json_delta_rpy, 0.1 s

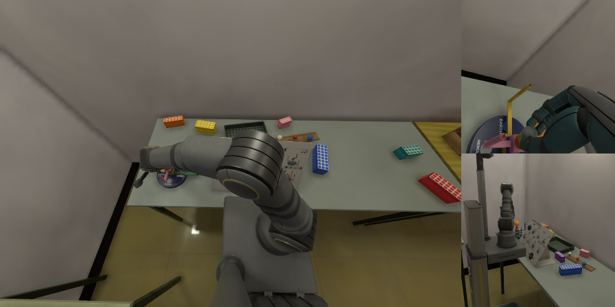R 272 469 186, 0 0 -100, 68 74 0, 12, tips 12 24 105, 18 49 106, 3 49 105. Base. Camera 7 162 752, 52 1 -86, 2 -100 0

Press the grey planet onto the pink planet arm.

{"arm": {"position": {"x": -1.3, "y": 0.8, "z": -2.0}, "grip": 0.00}}
